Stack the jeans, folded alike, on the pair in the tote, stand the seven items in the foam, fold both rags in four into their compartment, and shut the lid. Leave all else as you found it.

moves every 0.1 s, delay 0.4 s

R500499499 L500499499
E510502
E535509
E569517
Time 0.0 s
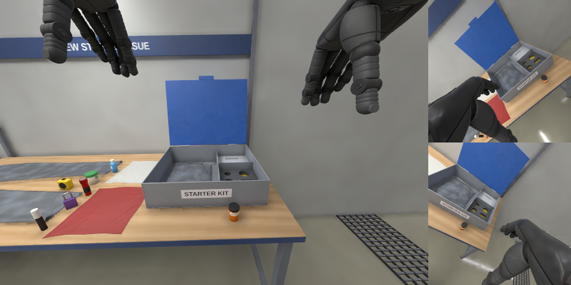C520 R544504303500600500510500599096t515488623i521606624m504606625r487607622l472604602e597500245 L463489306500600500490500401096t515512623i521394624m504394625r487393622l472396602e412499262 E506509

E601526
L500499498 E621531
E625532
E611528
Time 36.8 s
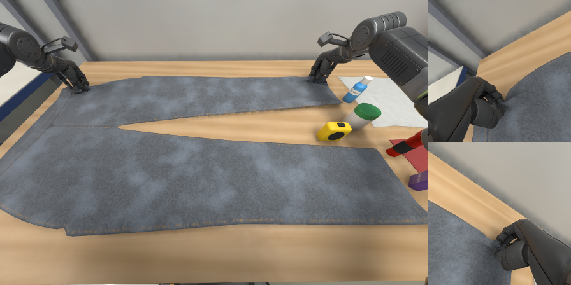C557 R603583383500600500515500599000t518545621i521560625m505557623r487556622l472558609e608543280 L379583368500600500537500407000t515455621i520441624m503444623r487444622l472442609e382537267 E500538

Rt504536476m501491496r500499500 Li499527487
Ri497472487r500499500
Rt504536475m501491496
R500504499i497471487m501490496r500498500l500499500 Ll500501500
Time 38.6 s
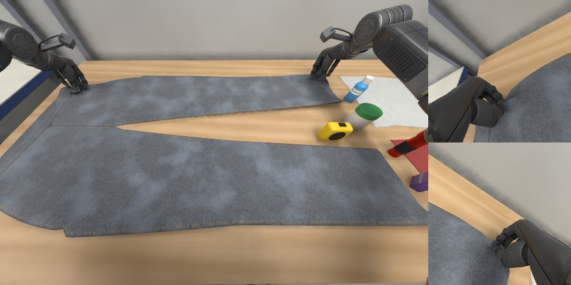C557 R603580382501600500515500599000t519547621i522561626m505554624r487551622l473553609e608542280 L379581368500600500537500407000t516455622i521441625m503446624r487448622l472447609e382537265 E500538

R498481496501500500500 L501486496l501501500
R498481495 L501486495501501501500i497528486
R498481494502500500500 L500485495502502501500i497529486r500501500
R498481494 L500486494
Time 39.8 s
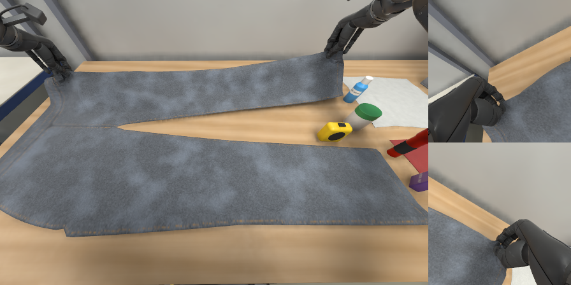C557 R600558377501600503514497599000t519547621i522561626m505554624r487551622l473553609e609533277 L379565363498600503532504405000t517454622i521441626m502448624r487450621l473448609e379532261 E500538

R498482490501500500500 L499486490502502501500e496496493
R498484491501500500500 L499487491e499497494
R498486491501500500500 L500489492501501500500e499498497
R499489494501500500500 L500491494
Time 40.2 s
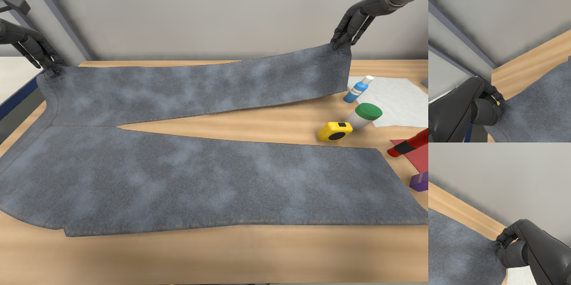C557 R599549374501600506514494599000t519548621i522561626m505554624r487551622l473553609e611530275 L379559359497600506530506405000t517454622i521441626m502448624r487450621l473448609e378531257 E500538

R500493495 L500494495
hold
hold
hold
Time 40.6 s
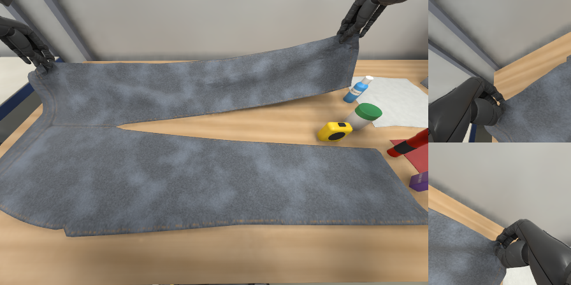C557 R598544371501600507514493599000t519548621i522561626m505554624r487551622l473553609e613527273 L379555357497600507528508404000t517454622i521440626m502448624r487450621l473448609e376530254 E500538

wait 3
R500495499501500500500 L500497498501501500500
R499490499 L500496498
R498484498502500500500 L500495497501501500500
R497481497 L500494496501501501500
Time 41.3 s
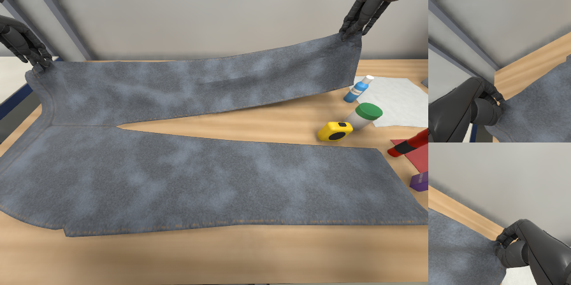C557 R598542370501600507514493599000t519548621i522561626m505554624r487551622l473553609e613527272 L379553356497600507528508404000t517454622i521440626m502448624r487450621l473448609e376530254 E500538

R497478496502500500500 L500493495502502501500
R497476495502499499500 L501492494
R497476494503499499500 L501492493502502500500
R497477493 L500491493502502500500
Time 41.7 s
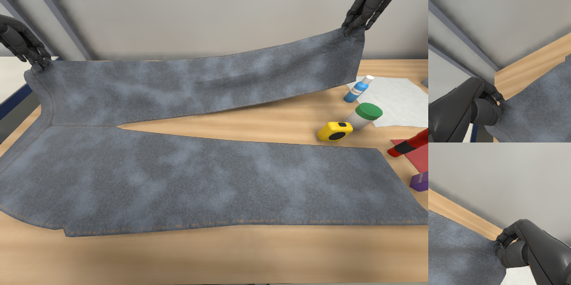C557 R597539370501600509514491599000t519548621i522561626m505554624r487551622l473553609e612526272 L379553355497600508527509404000t517454622i521440626m502448624r487450621l473448609e375530253 E500538

R498479492502500500500 L500492493502502500500
R498479492503500500500 L501492493502502500500l500501500
R499482491503500500500 L501493493
R499482490503499500500e502492494 L501493493502502500500
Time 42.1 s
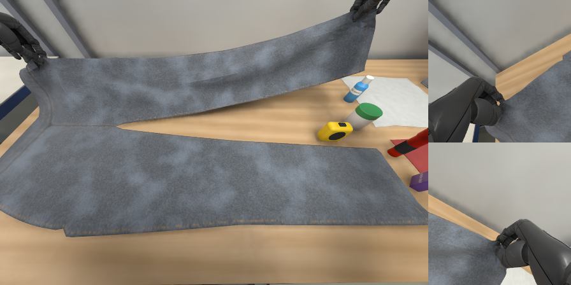C557 R595529368502599512513488598000t519548621i522561626m505554624r487551622l473553609e611522272 L379550353497599511524512404000t517454622i521440626m502448624r487450621l473448609e374530251 E500538

R500483488 L501493492502503501500
R500484486502499500500 L500492491502503501500
R499486483503499500500 L500492490502503501500
R499486481503499500500 L501493490502503500500
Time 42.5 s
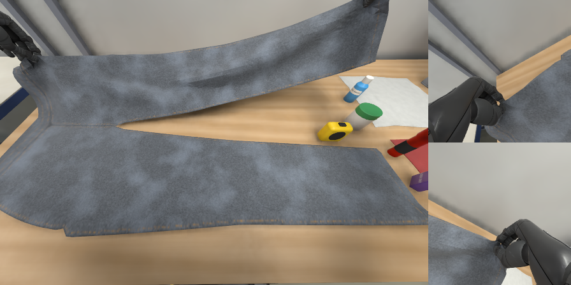C557 R594522366502599516513484598000t519548621i522561626m505554624r487551622l473553609e611520271 L379547351497599513522514403000t517454622i521440626m502448624r487450621l473448609e373531248 E500538

R499487479503499500500 L500494490503503500500
R499488478503499500500 L501494490
R499490478503499500500 L500495490502502500500
R499492480502499500500 L501495491502502501500
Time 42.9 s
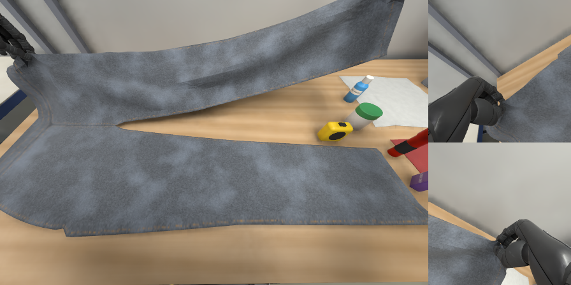C557 R594516360502598519511481597000t519548621i522561626m505554624r487551622l473553609e614518267 L379545348497599517518517403000t517454622i521440626m502448624r487450621l473449609e371532245 E500538

R499494485501499500500 L500496493
R500496490 L500496495501501500500
R501497494
R501498497500500500500 L501498499500501500500
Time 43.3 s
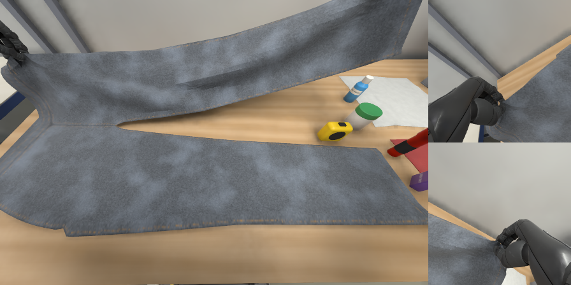C557 R593512352502597523510477597000t519548621i522561626m505554624r487551622l473553609e618518262 L379543345497598520514520403000t517454622i521440626m502448624r487450621l473449609e370533241 E500538

hold
R501499499 Lt508465475i497529486m503513494r500502500l500501500
Li497527486
hold
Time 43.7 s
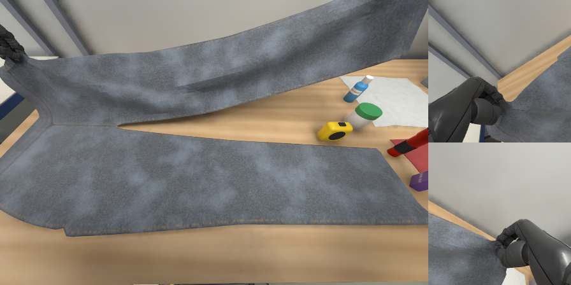C557 R592511349502597524509476597000t519548621i522561626m505554624r487551622l473553609e620519260 L379543343497598521513521403000t515451621i522442626m502448624r487450621l473449609e369534240 E500538

Lt507466475i496527485m498518490l500501500
Lr500501500
Li496527485l500501500
Lt508478483i498519489m503510494
